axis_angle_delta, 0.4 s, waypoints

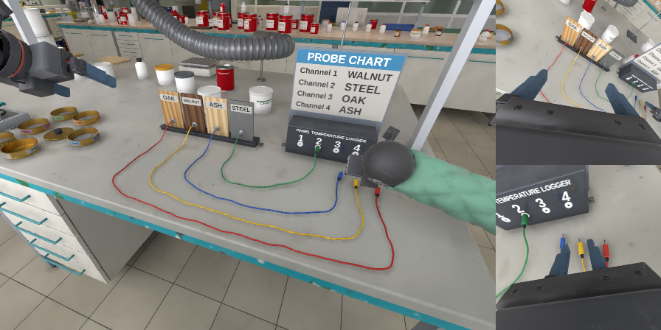R 738 -111 967, 75 0 -66, 0 -100 0, 33. L 511 508 1213, 81 2 -59, 18 -96 22, 110. Camera 142 30 1376, 77 25 -59, 31 -95 0

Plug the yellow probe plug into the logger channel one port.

right position: 0.9 0.0 -1.8; gripper: 3.0
left position: 0.0 0.0 0.0; rotation: 0.81 -0.55 0.21 0.1
